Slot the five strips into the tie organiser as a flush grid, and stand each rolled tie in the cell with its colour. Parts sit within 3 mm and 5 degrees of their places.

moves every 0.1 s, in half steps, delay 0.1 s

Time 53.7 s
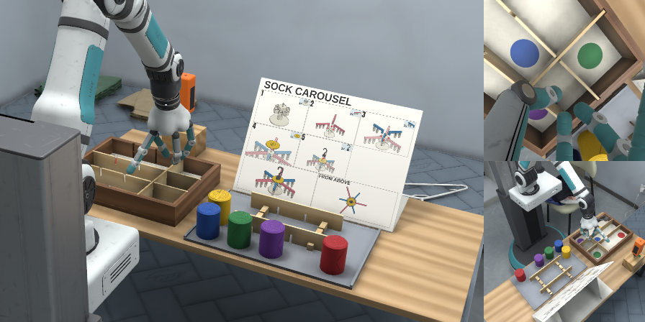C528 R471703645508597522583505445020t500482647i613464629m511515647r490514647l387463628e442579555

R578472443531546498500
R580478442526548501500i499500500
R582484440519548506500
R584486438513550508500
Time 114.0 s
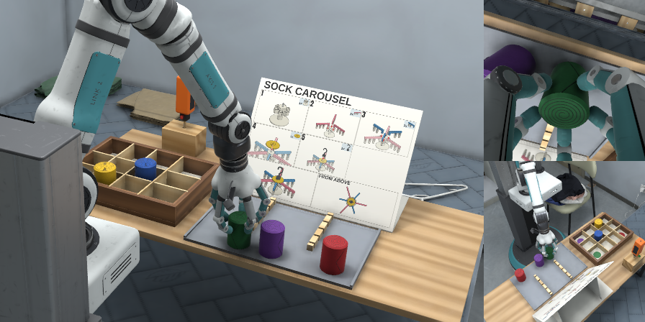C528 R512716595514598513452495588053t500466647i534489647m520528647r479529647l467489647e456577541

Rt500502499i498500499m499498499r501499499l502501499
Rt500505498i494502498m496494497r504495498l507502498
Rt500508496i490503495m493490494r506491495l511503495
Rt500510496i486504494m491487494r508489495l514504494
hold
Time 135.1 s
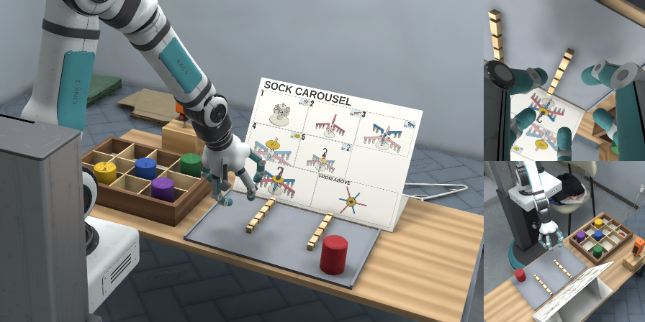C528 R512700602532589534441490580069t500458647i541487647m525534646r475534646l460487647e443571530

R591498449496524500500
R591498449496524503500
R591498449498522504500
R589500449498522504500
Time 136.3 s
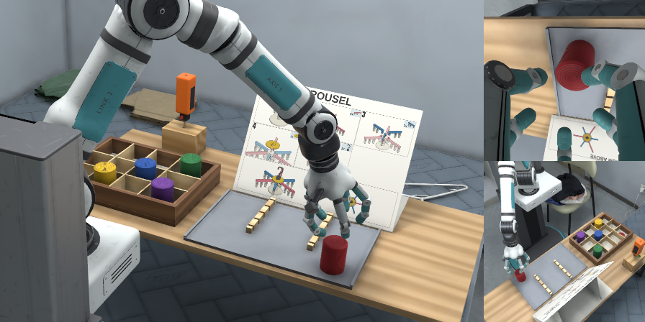C528 R563701574531594514480492598069t500458647i541487647m525534646r475534646l459487647e469580534

R496498500500500500500
hold
hold
R498508500497500506500
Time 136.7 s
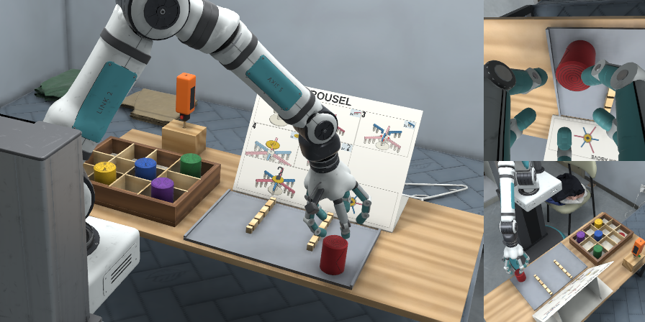C528 R563701574531594514480492598069t500458647i541487647m525534646r475534646l459487647e469580534

R498518500495500511500
R500524500494500513500
R500528502494500515500
R500536500494500513500
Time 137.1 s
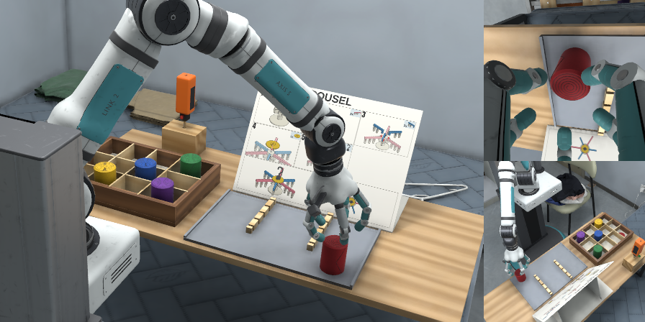C528 R563706575523597510481495598069t500458647i541487647m525534646r475534646l459487647e473583536

R500542500497500510500
R498538500
R498530500
R498516498
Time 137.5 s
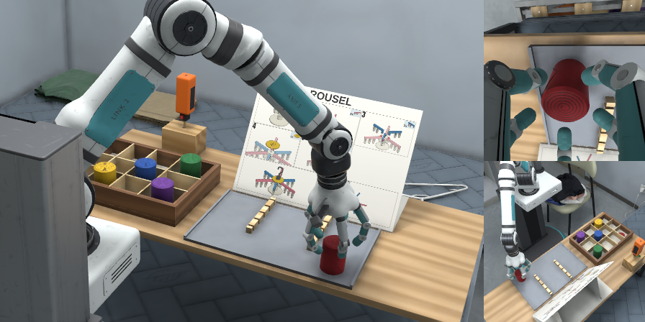C528 R563715575517598508481496598069t500458647i541487647m525534646r475534646l459487647e480588538

hold
hold
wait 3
R496496500
hold
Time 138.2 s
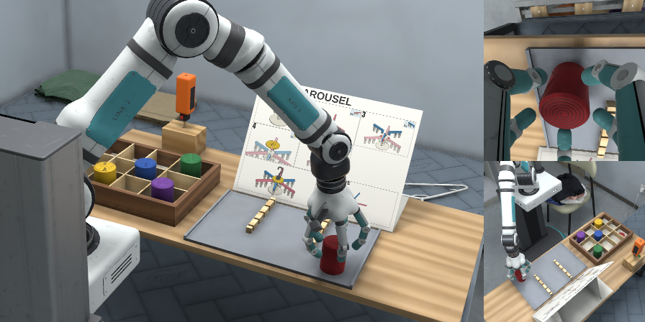C528 R563716575517598508481496598069t500458647i541487647m525534646r475534646l459487647e481589539

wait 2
Rt500503500i496501500m498498501r502497500l503501500
Rt500505500i495502500m498497501r503496500l505502500
Ri495502500m497496500
Rt500505500i495502500m497495500r503496500l505501500
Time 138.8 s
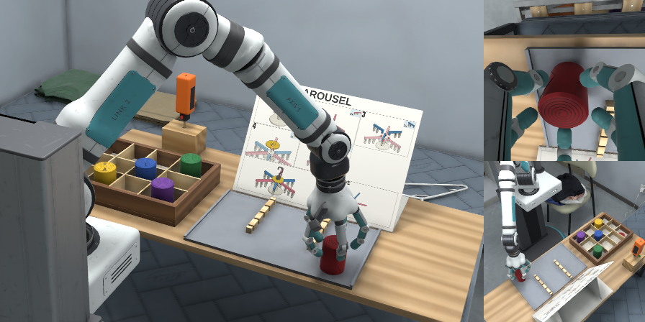C528 R562716575517598508481496598063t500461647i537488647m524533647r477532646l462488647e480588539

Rt500505500i494502500m497495500r503496500l505501500
Rt500505500m497496500r503496500l505501500
Rt500505500i494502500m497496500r503496500l505502500
Rt500501500i499500500m496496500r500499500l501500500
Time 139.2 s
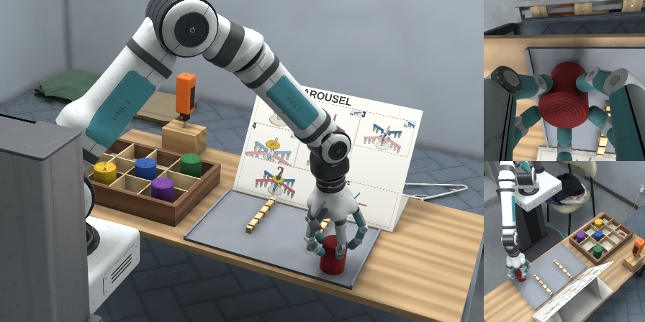C528 R562716575517598508481496598052t500466647i532490647m520528647r480528647l467489647e480588539

Ri498501499m499499499l501501499
Rt500504499i493502498m497495498r504495498l506502498
Rt500508497i489504496m495492496r507491496l511504496
Rt500510496i486504494m493489495r509488495l514505495
R498492500m492490495
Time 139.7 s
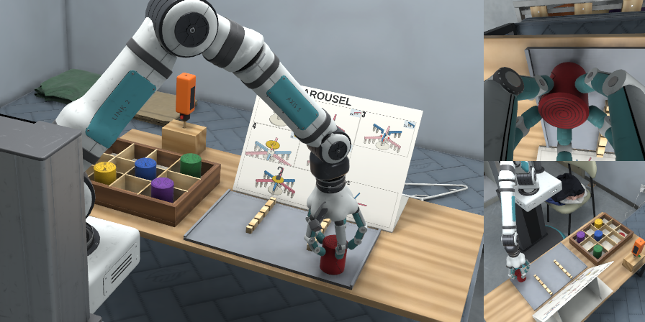C528 R562716575517598508481496598049t500468647i531490647m519526647r481527647l468490647e480588539

R498478500l513504495
R498462498i487504495
R498448498
R498438498
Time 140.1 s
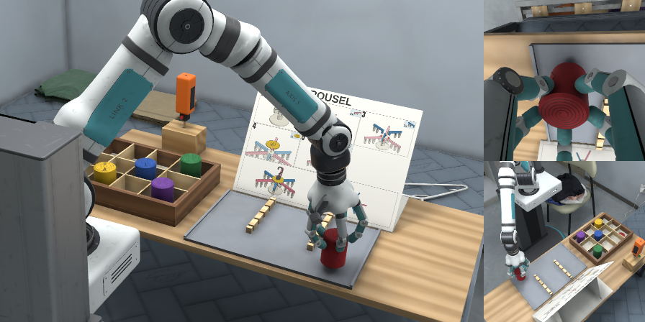C528 R562711575517598508481496598049t500468646i531490647m519526646r481527647l468490647e478587538

R498432500
R498436500
R498446498
R498464498
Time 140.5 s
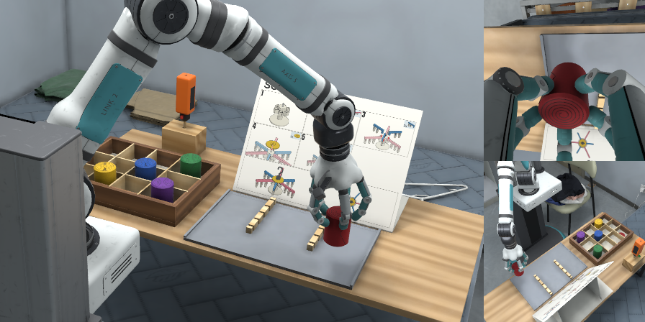C528 R562697575517598508481496598049t500468646i531490647m519526646r481527647l468490647e472582535

R498482498
hold
hold
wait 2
R487494510503496494500
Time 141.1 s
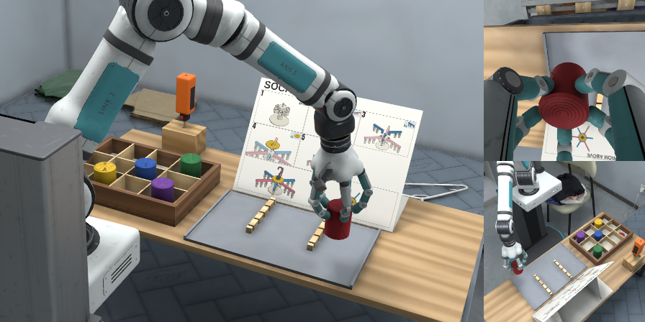C528 R562694575517598508481496598049t500468646i531490647m519526646r481527647l468490647e470581535

R471490523505494489500
R451488534506490487500
R438490545506486487500
R429492556508482487500
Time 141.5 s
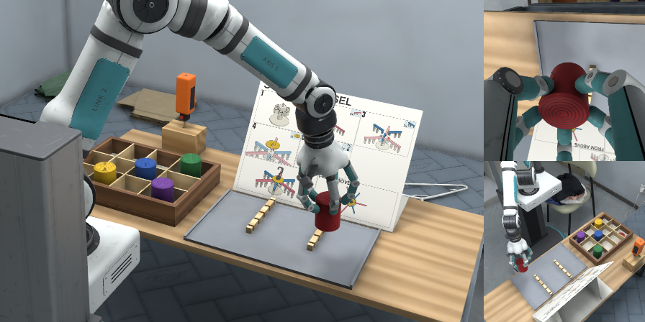C528 R555692581524596512475494597049t500468646i531490647m519526646r481527647l469490647e464578534

R422492561508480487500
R420492562507480489500
R420494562507480491500
R420496562507480493500
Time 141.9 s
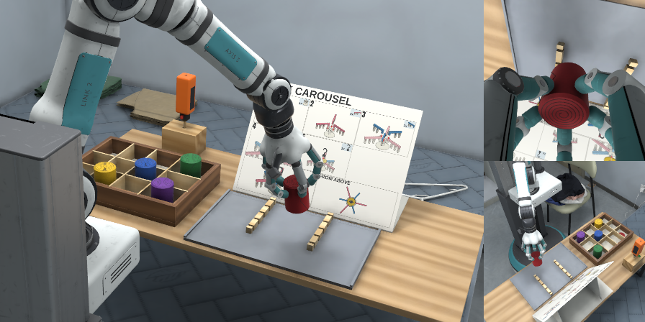C528 R538691595531593522460492591049t500468646i531490647m519526646r481527647l469490647e453574533

R420496562509480495500
R422496563509480495500
R422496563506478497500
R422496563506478499500
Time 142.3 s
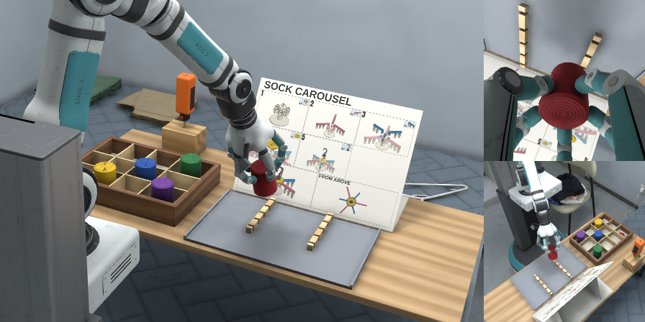C528 R520690609531590531446490584049t500468646i531490647m519526646r481527647l469490647e445572532

R422496563506480499500
R422498563504480499500
R421498565504480500500
R421500565504478502500
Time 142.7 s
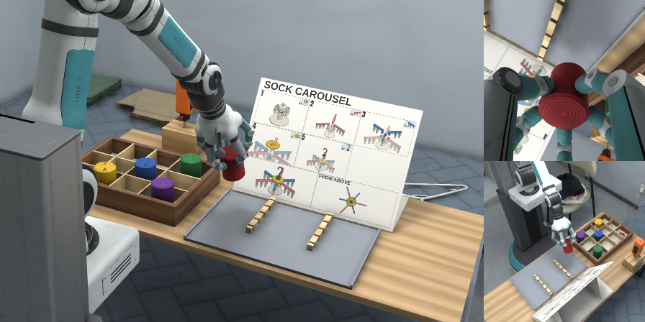C528 R502690624527588539434488574049t500468646i531490647m519526646r481527647l469490647e441571533

R422500563502478502500
R424498563502480502500
R422500563500480502500
R422502563498480502500
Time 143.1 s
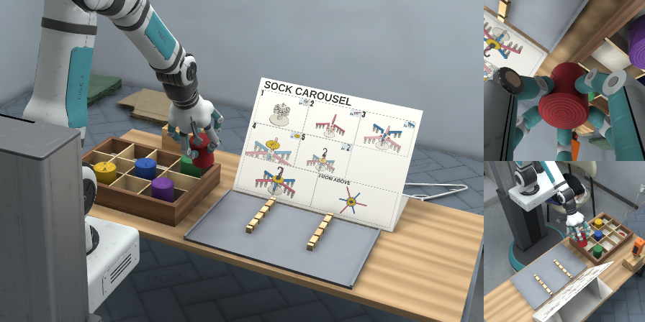C528 R484690638520588543423487562049t500468646i531490647m519526646r481527647l469490646e439572537

R423500565498480502500
R423500565496478503500
R422502563496478503500
R424504563494480503500
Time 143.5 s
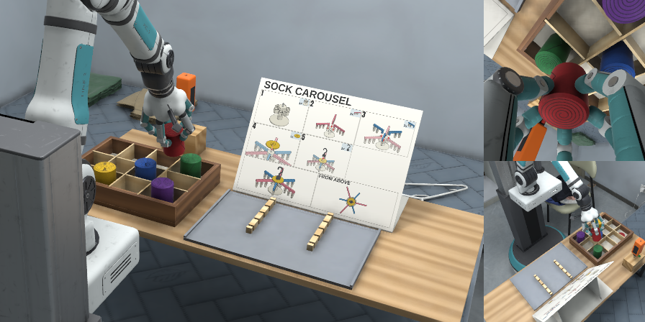C528 R466691653512590542414488550049t500468646i531490647m519526646r481527647l469490646e438574545

R424504563492480503500
R424506563490480501500
R424508563488480500500
R423510565488480502500
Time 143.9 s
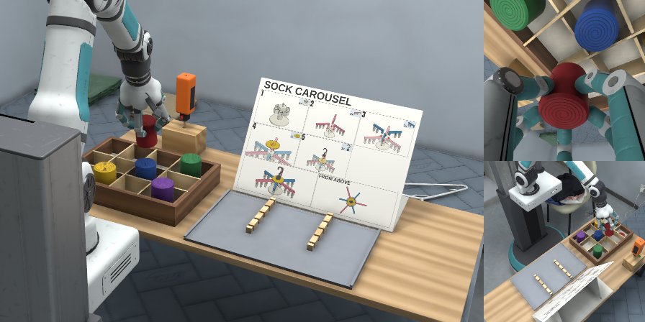C528 R448693667505593537408491537049t500468646i531490647m519526646r481527647l469490646e435579557

R426514563486480502500
R432518556484482500500
R442520547484486500500i487503495m493489495l513503495
R460524533486490502500
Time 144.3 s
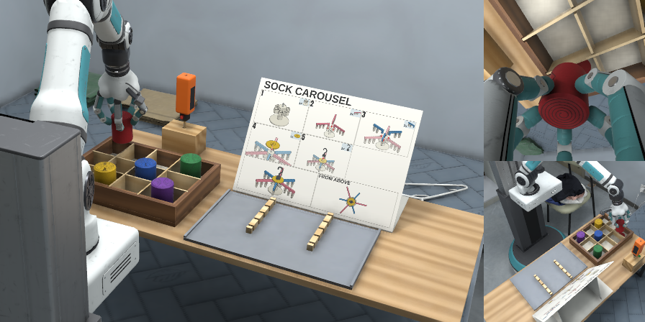C528 R432697681501597525403495525049t500468646i531490647m519526646r481527647l469490646e431588572

R475526521488494500500
R489516509494496501500
hold
hold
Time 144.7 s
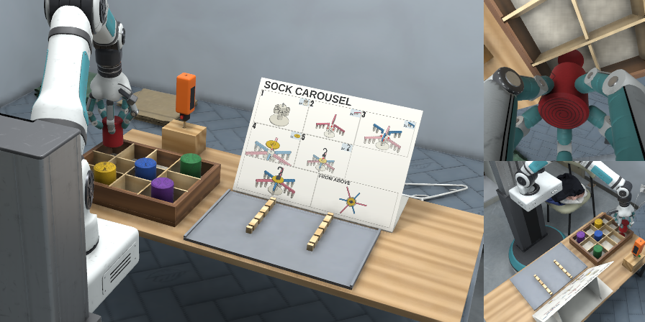C528 R427702685499598517402496521049t500468646i531490647m519526646r481527646l469490646e429597581

hold
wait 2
R502496498
R504496499
hold
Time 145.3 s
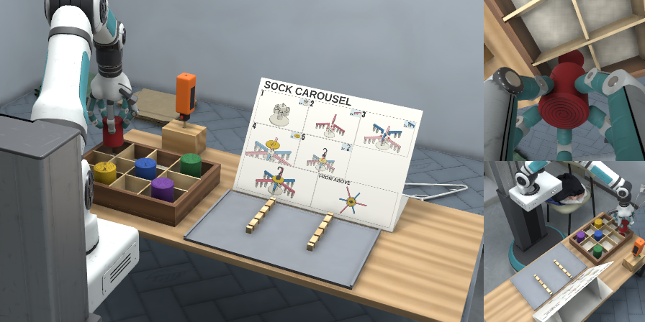C528 R427702685499598518402495521049t500468646i531490647m519526646r481527646l469490646e429597581

hold
R500498496
hold
R500504498
R502518496
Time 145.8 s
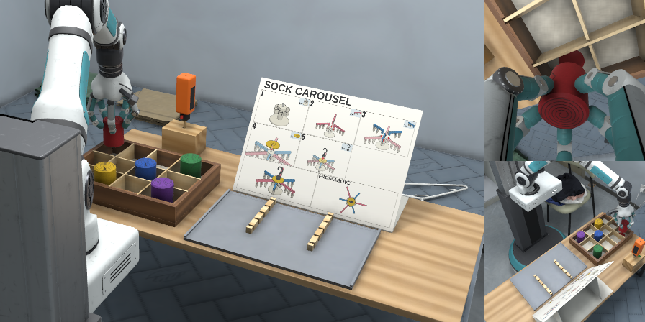C528 R427702685499598518402495521049t500468646i531490647m519526646r481527646l469490646e429597581

R502530496
R500536496
R500536498
R500534498
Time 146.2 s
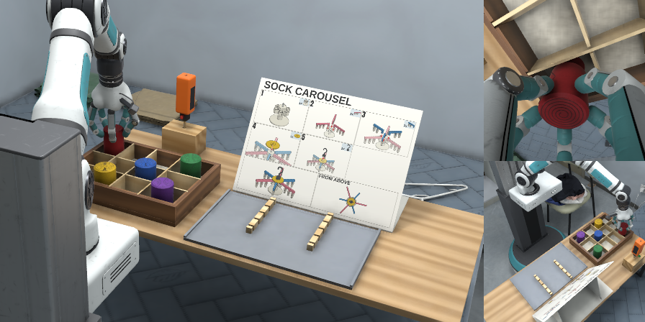C528 R427709685499598518402495521049t500468646i531490647m519526646r481527646l469490646e429599583

R502528496m493490496r507488495l513503495
R502520496
R500512496
R500504498
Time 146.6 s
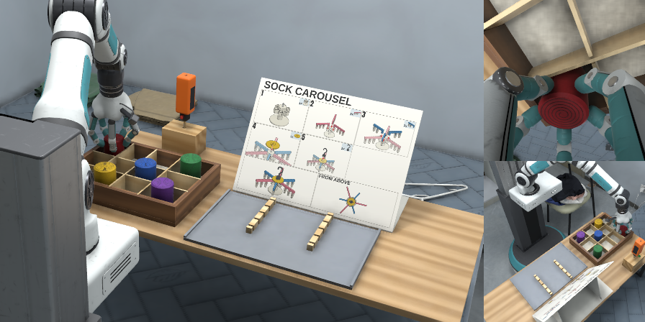C528 R428715685499598518402495521049t500468646i530490647m519526646r480526646l469489646e429601585

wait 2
Rt500504499i494502498m496495498r504494498l507502498
Rt500499500i499500500m500499500r500499500l501500500
Ri501500500m500501500r500501500l499500500
Rm500501500r499501500
Rt500499500i501500500m501501500l499500500
Rr499501500
Rt500495500i505498500m503504500r497504500l495498500
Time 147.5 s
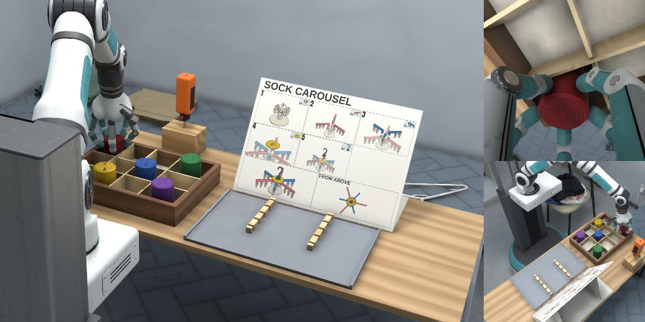C528 R427715685499598518402495521053t500466647i532490647m520528647r479528647l467489647e429602586

Rt500492500i510497500m505507500r496506500l492498500
Rt500489500i512496500m506509500r494508500l490497500
Rt500489500i511496500m507510500r493509500l489497500
Rt500489500i510496500m507510500r493510500l489496500
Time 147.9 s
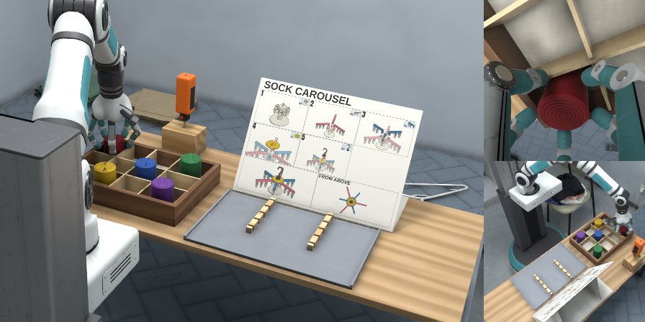C528 R427716685499598518402495521070t500456647i542487647m525534647r475534647l459487647e429602586

Ri510497500
Ri510497500
Ri510498500l498500500
Ri510498500
Ri511498500
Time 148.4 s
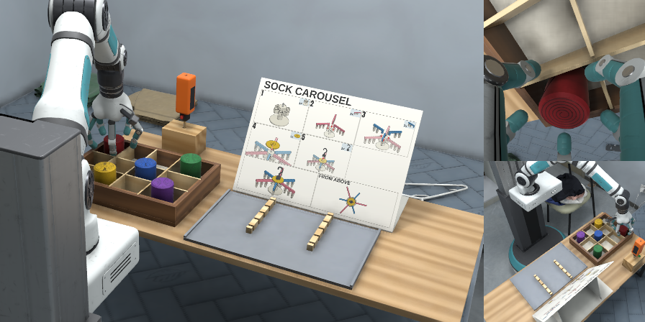C528 R428715685499598518402495521089t500448647i546484646m531543647r469543647l450484647e429602586

R500490496
R500470496i511498501
R501446490502500500500i503499501
R501428476506500501500i496501501
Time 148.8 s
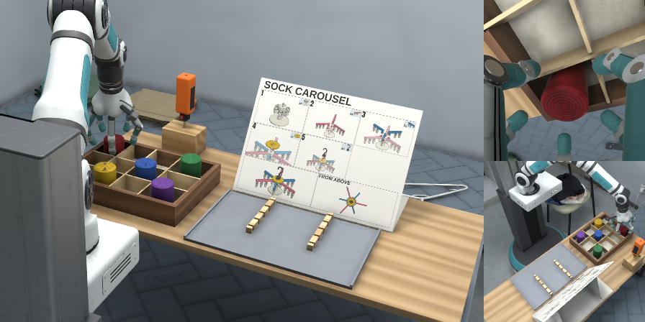C528 R427711685499598518402495521089t500447647i556482646m531543647r469543647l450484647e429601585

R501420458512500500500i494501500
R502422436518500498500i495501500
R500426419522500499500
R501432411524500501500
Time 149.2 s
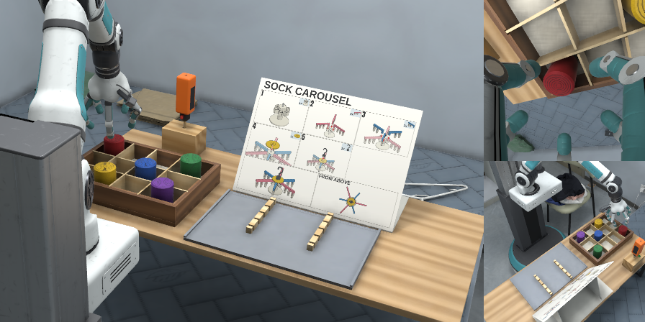C528 R428695674500596529402494520089t500447647i551483647m531543647r469543647l450484647e429587570

R501438413522500501500
R502446422520500501500
R502454438516500500500
R502460456512500500500
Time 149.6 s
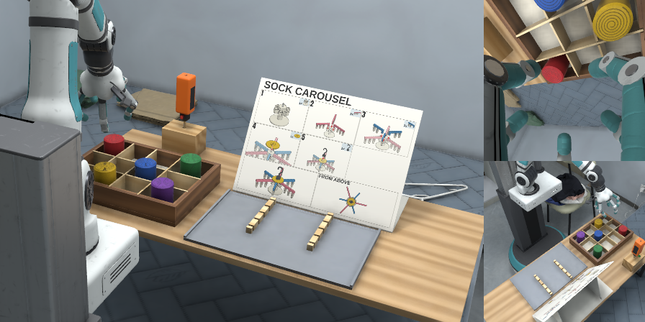C528 R428681657499589545402490518089t500447647i551483647m531543647r469543647l450484647e429573544

R501472474
R501486488502500500500
hold
hold
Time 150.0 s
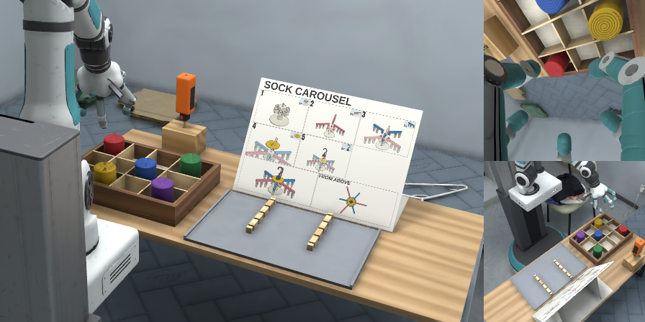C528 R428676652499587549402489518089t500447647i551483647m531543647r469543647l450484647e430571533

hold
hold
hold
hold
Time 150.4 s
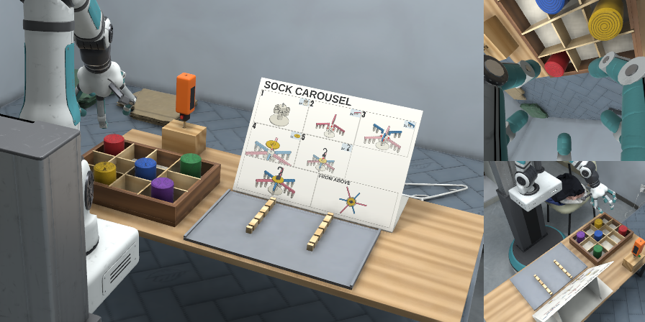C528 R428677652499587549402489518089t500447647i551483647m531543647r469543647l450484647e430571533

hold
hold
hold
hold
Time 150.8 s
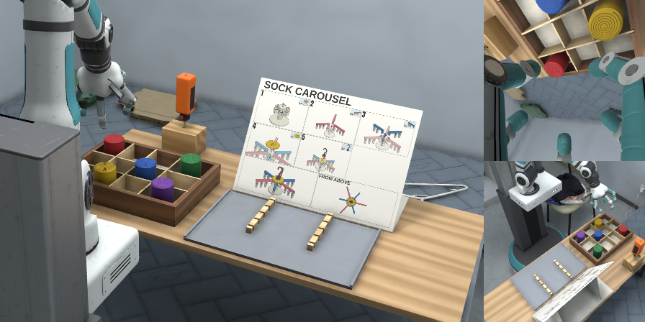C528 R428677652499587549402489518089t500447647i551483647m531543647r469543647l450484647e430571533

done
